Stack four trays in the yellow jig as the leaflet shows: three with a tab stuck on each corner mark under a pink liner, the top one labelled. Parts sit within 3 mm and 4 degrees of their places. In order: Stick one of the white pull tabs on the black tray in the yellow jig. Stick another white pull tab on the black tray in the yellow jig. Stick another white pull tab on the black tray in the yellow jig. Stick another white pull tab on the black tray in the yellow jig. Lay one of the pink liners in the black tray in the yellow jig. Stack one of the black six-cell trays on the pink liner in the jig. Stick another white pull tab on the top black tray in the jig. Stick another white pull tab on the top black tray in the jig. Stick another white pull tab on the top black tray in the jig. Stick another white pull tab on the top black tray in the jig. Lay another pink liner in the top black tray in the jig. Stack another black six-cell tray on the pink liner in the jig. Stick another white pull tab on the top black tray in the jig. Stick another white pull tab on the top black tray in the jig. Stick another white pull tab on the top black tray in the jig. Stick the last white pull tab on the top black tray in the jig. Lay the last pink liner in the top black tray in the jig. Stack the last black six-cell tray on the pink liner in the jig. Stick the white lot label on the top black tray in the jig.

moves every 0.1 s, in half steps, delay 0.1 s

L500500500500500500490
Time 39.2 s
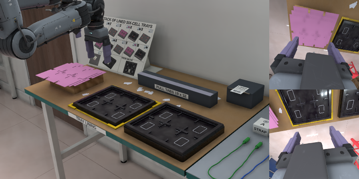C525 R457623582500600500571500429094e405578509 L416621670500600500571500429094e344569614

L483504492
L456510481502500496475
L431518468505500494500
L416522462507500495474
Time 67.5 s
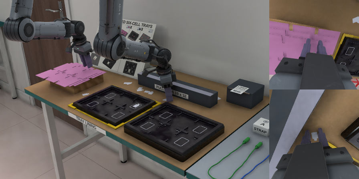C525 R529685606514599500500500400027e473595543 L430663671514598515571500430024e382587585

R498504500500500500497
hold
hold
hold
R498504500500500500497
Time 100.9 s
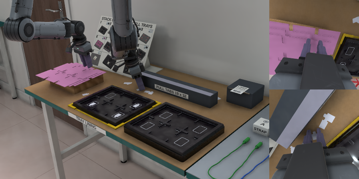C525 R498684638532595504511500401019e485593559 L430663671514598515571500430024e382587585

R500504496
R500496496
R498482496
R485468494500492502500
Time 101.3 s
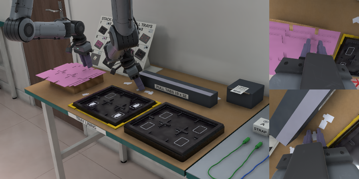C525 R498683637537593504511500401019e486593558 L430663671514598515571500429024e382587585

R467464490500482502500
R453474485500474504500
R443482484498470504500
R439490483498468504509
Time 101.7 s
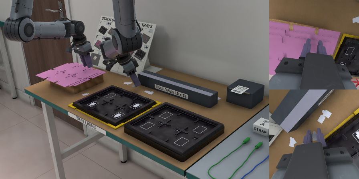C525 R490676635534594509526500404019e489595551 L430663671514598515571500429024e382587585

R438498481497464506500e508506469
R436500481497464506500
R436500481497464506500
R436506483497466506500
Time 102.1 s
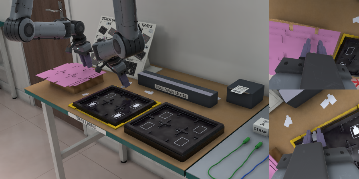C525 R476675631527595516551500414019e489596545 L431663670514598515571500429024e382587585

R442512481498468504500
R453512487498474504500
R467512490498482504500
R482508496500490502500
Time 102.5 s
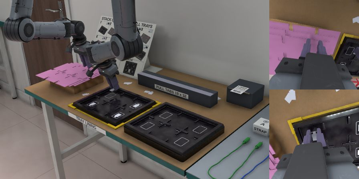C525 R465678628521596519569500427019e487596542 L430663671514598515571500430024e382587585

hold
hold
hold
R500512500498500500506
